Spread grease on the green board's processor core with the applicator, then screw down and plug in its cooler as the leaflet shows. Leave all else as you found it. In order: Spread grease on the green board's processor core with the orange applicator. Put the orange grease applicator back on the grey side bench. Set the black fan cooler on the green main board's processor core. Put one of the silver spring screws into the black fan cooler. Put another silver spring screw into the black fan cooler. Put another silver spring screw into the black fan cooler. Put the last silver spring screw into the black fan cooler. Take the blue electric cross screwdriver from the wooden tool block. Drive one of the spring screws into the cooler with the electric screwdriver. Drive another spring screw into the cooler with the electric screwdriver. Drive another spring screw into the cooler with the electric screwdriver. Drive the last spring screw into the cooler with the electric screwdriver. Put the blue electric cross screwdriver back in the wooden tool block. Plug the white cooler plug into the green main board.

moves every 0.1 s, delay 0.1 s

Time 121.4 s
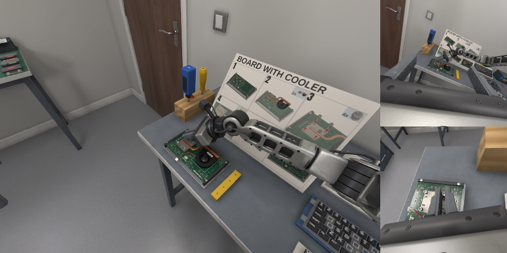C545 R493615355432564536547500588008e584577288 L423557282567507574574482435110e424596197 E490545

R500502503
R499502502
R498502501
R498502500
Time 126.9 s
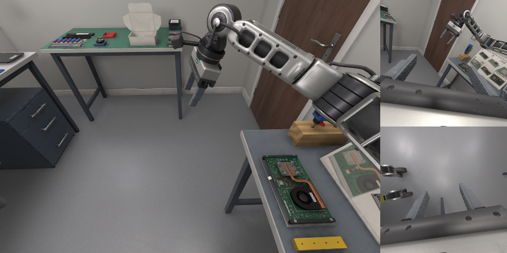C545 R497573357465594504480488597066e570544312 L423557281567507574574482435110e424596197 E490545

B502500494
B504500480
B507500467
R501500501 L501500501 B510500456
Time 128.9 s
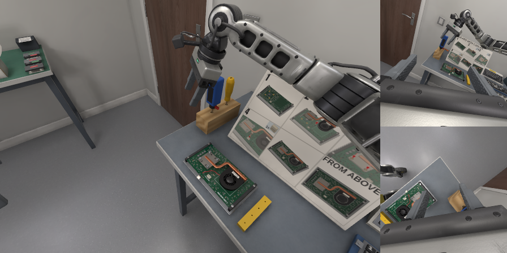C545 R497573357465593504480488597066e570544312 L423557282567507574574482435110e424596197 E490545

hold
hold
R503493507501496499500
R506484514503491498500
R510473519504488497500
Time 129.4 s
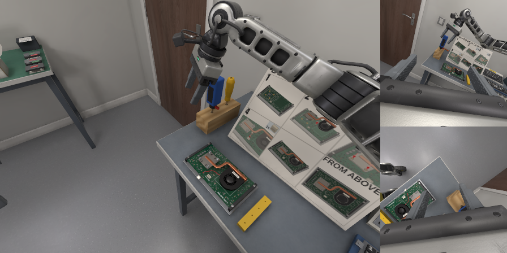C545 R498570360466594504474486596066e569541313 L423557282567507574574482435110e424596197 E490545

R516468521505486496500
R526473525504485492500
R533484527503485486500
R535499527501487482500
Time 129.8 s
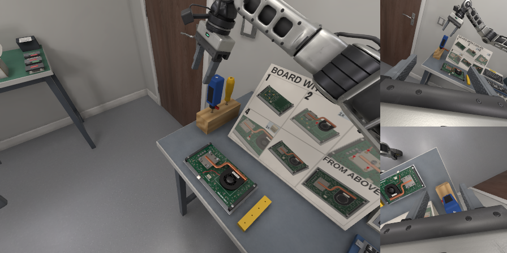C545 R508559370477597503453486587066e563530315 L423557282567507574574482435110e424596197 E490545

R533510525500488481500
R527513519499491484500
R518511513499495489500
R509506506500498494500
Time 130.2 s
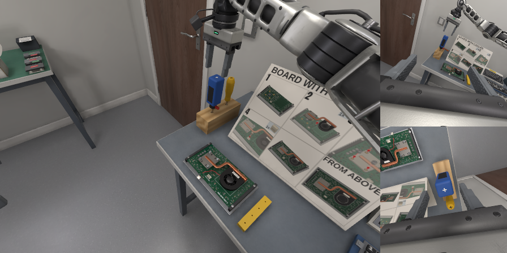C545 R520563378498600500440499580066e553524316 L423557282567507574574482435110e424596197 E490545

R503503502
hold
hold
hold
hold
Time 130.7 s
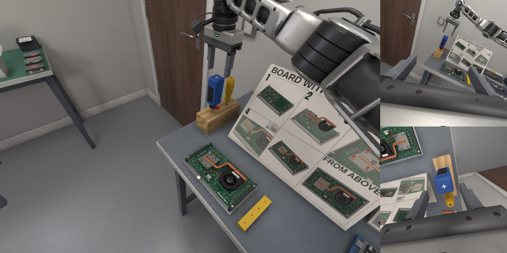C545 R520564379500600500440500580066e552524316 L423557282567507574574482435110e424596197 E490545

R499511500500499500500
R499523500
R499533500
R499535500
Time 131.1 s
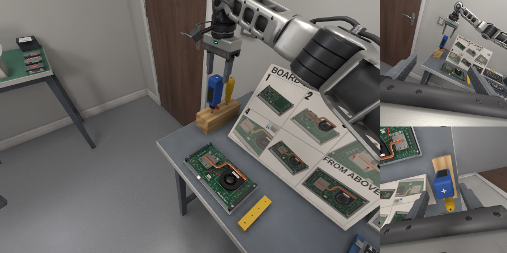C545 R520572379500600500439500579066e554529316 L423557282567507574574482435110e424596197 E490545

R499531500
R500525500
R500519500
R500516500
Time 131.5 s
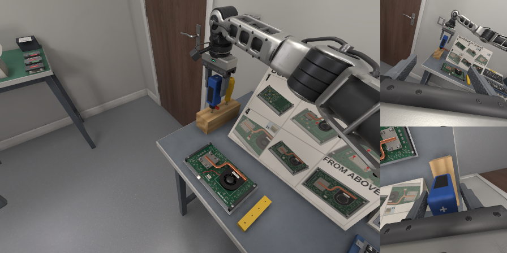C545 R520583379500600500439500579066e554534316 L423557282567507574574482435110e424596197 E490545

R500509500
R500503500
hold
hold
R499500500500500500460
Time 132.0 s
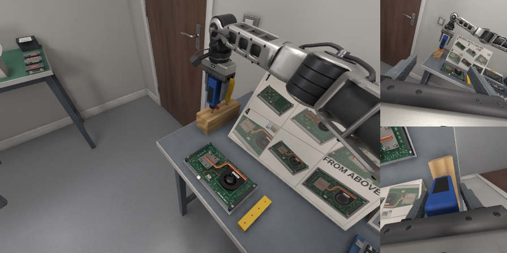C545 R520586379500600500439500579066e554535316 L423557282567507574574482435110e424596197 E490545

R499500500500500500460
R500500500500500500460
R500500500500500500490
R501495500500500500490
R501486500500500500490
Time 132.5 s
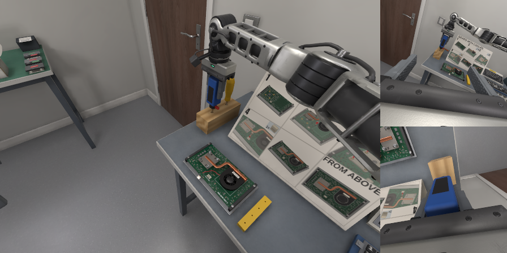C545 R520586379500600500439500579042e555535316 L423557282567507574574482435110e424596197 E490545

R501473500
R500462500
R500459501503499499500
R501457503507496498500
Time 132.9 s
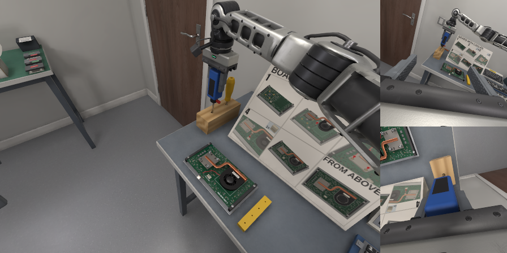C545 R520574379500600500439500579042e554529316 L423557282567507574574482435110e424596197 E490545

R503464503513492498500
R505475499517487499500
R508484489516484501500
R511486472510482505500e553513487
